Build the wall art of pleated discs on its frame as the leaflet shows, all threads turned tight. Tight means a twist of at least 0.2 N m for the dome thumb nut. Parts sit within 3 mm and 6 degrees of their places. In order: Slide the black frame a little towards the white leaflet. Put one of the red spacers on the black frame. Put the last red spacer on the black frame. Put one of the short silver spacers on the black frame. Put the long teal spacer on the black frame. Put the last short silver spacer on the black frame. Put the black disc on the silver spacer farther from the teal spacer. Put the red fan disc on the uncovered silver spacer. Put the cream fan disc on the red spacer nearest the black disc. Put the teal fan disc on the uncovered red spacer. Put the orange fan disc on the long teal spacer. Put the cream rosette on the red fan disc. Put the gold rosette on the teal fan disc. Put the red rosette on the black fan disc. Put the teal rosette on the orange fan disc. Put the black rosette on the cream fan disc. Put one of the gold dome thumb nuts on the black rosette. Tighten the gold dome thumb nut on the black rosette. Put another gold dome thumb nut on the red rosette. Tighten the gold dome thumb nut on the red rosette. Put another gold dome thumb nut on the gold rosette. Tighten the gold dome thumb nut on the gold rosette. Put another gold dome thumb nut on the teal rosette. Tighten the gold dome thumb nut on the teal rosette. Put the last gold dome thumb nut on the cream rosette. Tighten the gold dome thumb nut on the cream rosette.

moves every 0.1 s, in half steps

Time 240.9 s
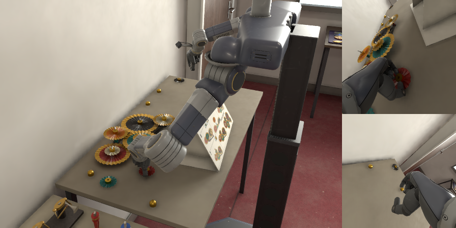C530 R528687687500600500485500599019t517523606i517571608m506544574r490540566l478539560e607609661 L473738533500600499505499400011t517472607i518435608m506456574r490460566l478461559e495646445

Lt501498500i501505500
Lt500500499i500501499
Lt500498498i500502498m500500498r500500498l500500499
Lt500495497i501504497m500500497r500500497l501500497
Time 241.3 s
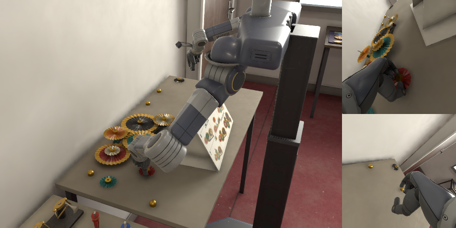C530 R528687687500600500485500599019t517523606i517571608m506544574r490540566l478539560e607609661 L473738533500600499505499400010t518472606i518437607m506456573r490460565l478461559e495646445

Lm500500497
Lt500495498i501506498m500500497r500500497l501499497
Lm500500497r500500497
Lm500500497r500500497l500500498
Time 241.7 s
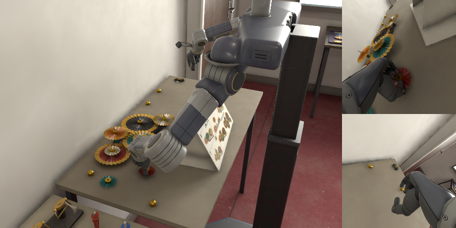C530 R528687687500600500485500599019t517523606i517571608m506544574r490540566l478539560e607609661 L473738533500600499505499400009t518470606i518436607m506456569r490460561l479460555e495646445

Lm500500497r500500497l500500498
hold
L502490499t500496498i501507497m500500497r500499497l500499498
L502472499
